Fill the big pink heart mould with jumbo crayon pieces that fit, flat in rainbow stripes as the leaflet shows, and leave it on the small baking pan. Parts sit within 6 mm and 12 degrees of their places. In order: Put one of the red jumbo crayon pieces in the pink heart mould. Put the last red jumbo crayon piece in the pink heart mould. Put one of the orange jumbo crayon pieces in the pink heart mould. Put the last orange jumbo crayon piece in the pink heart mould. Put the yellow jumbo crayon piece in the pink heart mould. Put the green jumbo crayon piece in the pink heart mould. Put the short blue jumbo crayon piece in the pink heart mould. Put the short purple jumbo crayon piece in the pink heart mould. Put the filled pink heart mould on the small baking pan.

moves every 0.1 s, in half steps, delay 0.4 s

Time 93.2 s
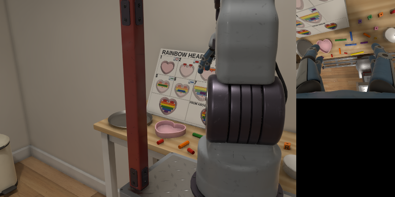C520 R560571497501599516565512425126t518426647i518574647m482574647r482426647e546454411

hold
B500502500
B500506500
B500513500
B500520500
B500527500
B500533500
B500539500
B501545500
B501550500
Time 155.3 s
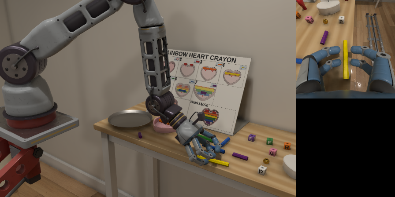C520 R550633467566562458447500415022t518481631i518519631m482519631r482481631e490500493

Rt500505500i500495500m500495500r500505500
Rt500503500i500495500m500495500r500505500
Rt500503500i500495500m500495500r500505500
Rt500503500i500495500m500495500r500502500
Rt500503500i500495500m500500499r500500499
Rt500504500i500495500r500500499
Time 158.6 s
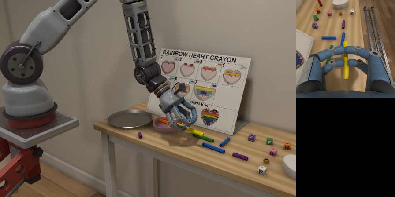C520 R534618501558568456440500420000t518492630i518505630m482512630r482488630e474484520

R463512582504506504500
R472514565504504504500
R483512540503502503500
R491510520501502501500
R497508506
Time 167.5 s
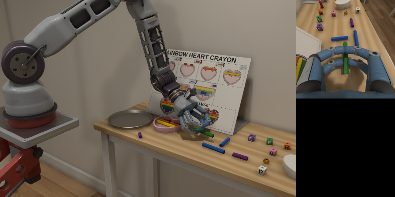C520 R548627509556562444429500429000t518492631i518505631m482512631r482487630e482499530

R445458544507498507500
R428466558510498510500t500501499i500497498
R419482564511498511500
R415498568511498514500
R415504565511498514500
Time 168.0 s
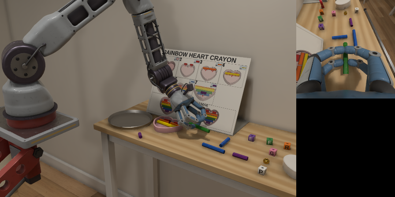C520 R544622512554564446429500429000t518492631i518505631m482512631r482487630e479495530

R425512558510498513500
R441516548508498508500
R462516530506500506500
R483512514
R496510504
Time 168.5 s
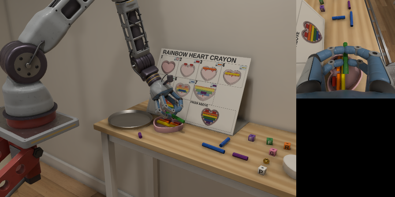C520 R521619530548575454431500427000t518492630i518504630m482512631r482487630e463484539

R500508500
hold
hold
R500500500
Ri500498498
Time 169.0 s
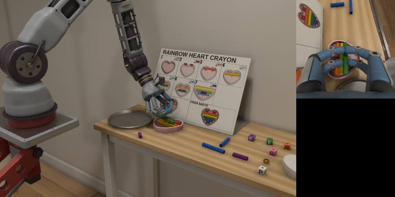C520 R516623534546577456431500427000t518492630i518504630m482512631r482487630e462485543

R500502500
R500506500
R500514500i500498499
R500522500
R500526500
R499522499
R500514500
R500508500
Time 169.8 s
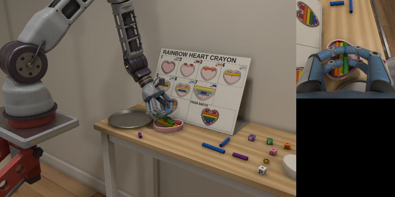C520 R516625534546577456431500427000t518492630i518505630m482512631r482487630e464487544

hold
hold
hold
Rt500500499i500499499m500498499r500503499
Rt500495500i500506500m500501499r500499499
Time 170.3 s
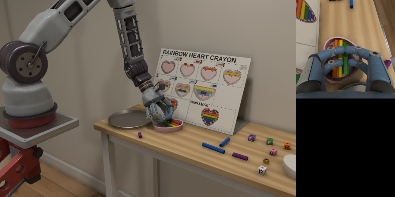C520 R516629534546577456431500427000t518492630i518505630m482512631r482487630e465489545

Rt500490501i500513500m500505500r500496500
Rt500490501i500514501m500506500r500495500
Rr500495500
Rr500497500
Ri500501500
hold
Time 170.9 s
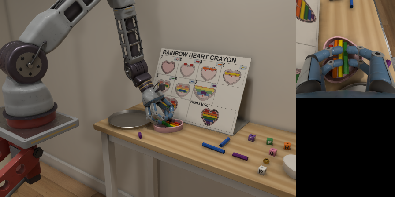C520 R516629534546577456431500427015t518483631i518515630m482516630r482484630e465489545

R500498500
R500494500
R500488500
R500484500
R500486500
hold
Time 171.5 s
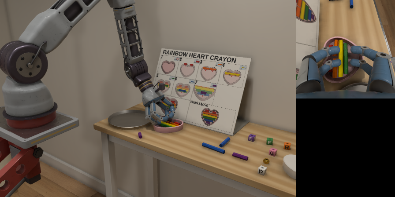C520 R516628534546577456431500427023t518480631i518519631m482519631r482481630e465489545

hold
hold
R504496496500496500500
R511490492500490500500
R524484482499480499500
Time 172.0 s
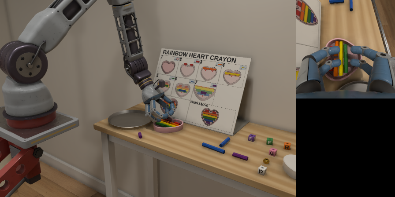C520 R516626534546577456431500427023t518480631i518519631m482519631r482481630e464487544

R533484476496470496500
R540488472497464494500
R542490472497462494500
R542492469497462494500
R542494469497460494500
R542496469499460493500
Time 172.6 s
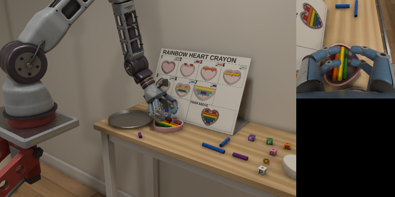C520 R521623530554576463444500417023t518480631i518519631m482519631r482481630e465484537

R540496469499460493500
R540498469500460494500
R541498470500460494500
R541498470501460493500
R541498470501460493500
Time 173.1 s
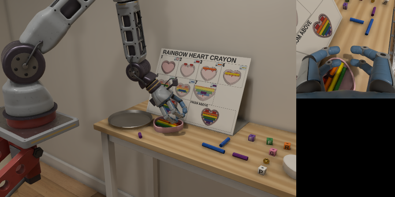C520 R532621524566572480472500404023t518480631i518519631m482519631r482481630e470483527

R541500468501460493500
R542500469501460493500
R540500469501460493500
R540500469501460493500
R540502469503460494500
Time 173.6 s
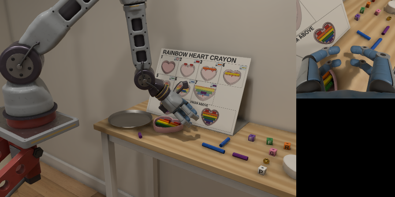C520 R542621517573569505506500400023t518480631i518519631m482519631r482481630e477485510

R540504469503460494500
R538504468503460494500
R540504466504460496500
R540508466504460496500
R538514468504462496500
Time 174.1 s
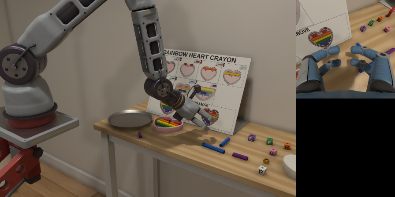C520 R553621510570564531540500408023t518480631i518519631m482519631r482481630e482489491

R533518473504466496500
R525520477503474497500
R516518487503484497500
R506514494501492499500
R500512500
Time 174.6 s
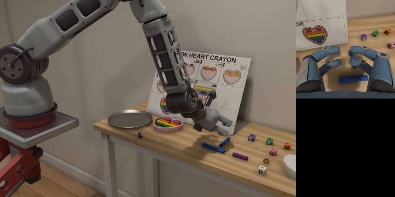C520 R563623501556560557571500429023t518480631i518519631m482519631r482481630e488501473

R500508500
hold
hold
R500500500
hold
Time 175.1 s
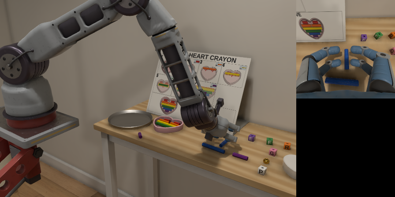C520 R566627499551558563578500437023t518480631i518519631m482519631r482481630e491506471

R500502500
R503512500
R504522499
R504524499
R501520499
R500514500
hold
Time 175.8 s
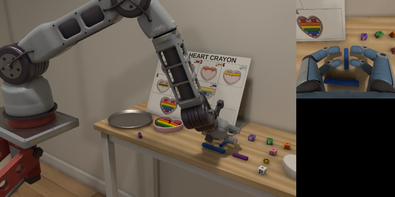C520 R566629499551558563578500437023t518480631i518519631m482519631r482481630e492509470

R500504500
hold
hold
hold
Rt500505500i500496500m500497500r500503500
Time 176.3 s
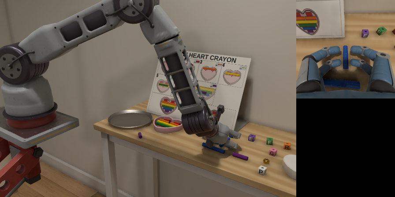C520 R567632499551558563578500437023t518480631i518519631m482519631r482481630e493511470

Rt500506500i500495500m500495500r500505500
Ri500495500
Rt500504500i500495500m500495500r500505500
Ri500495500m500495500r500505500
Rt500503500i500495500m500495500r500505500
Rt500503500i500495500m500501500r500499500
Rt500504500i500495500m500501500r500499500
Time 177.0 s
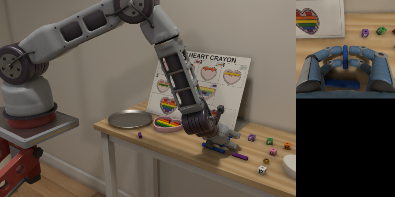C520 R567632499551558563578500437012t518486631i518514631m482515630r482485630e493511470

Rt500504500i500495500
Rt500504500
Rt500504500
Rt500501498i500497497m500497498r500503498
R500496500i500496497m500496498
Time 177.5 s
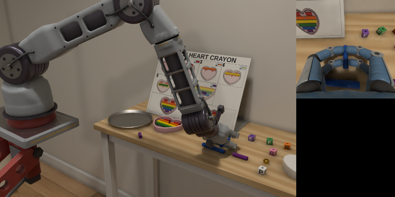C520 R567632499551558563578500437000t518491631i518507631m482514631r482486631e493511470

R500490500t500501498i500495497m500495498r500505498
R500478500r500504499
R500468500m500496499
R500470500r500504499
R500484500
hold
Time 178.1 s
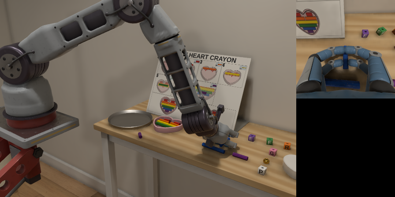C520 R567632499551558563578500437000t518492630i518505630m482513630r482486630e493511470

hold
hold
R497492503500504500500
R490484507499508501500i500497498
R480474517497518503500
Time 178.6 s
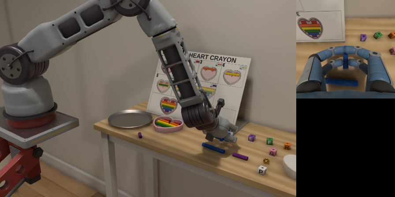C520 R566627499551558563578500437000t518492631i518505630m482512631r482487631e491507470

R469472525496530504500
R462472530496536504500
R459480530494538506500
R459486530496538507500
R458490531496538507500t500501498
R458492528496538507500t500501498i500498498
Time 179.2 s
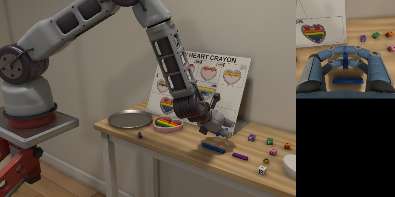C520 R562621503559561553567500426000t518492631i518505630m482512631r482487631e486496478

R459494530496540507500t500501499
R459498530497540508500
R459500530497540508500i500498499
R459500527499540507500
R458500528499540507500
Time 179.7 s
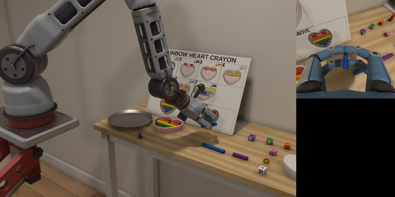C520 R553618509569565532542500409000t518492630i518505630m482512631r482487631e481487490

R458502528500538508500
R459500530500538508500
R459502527500540508500
R458502528500540508500
R458502528501540510500
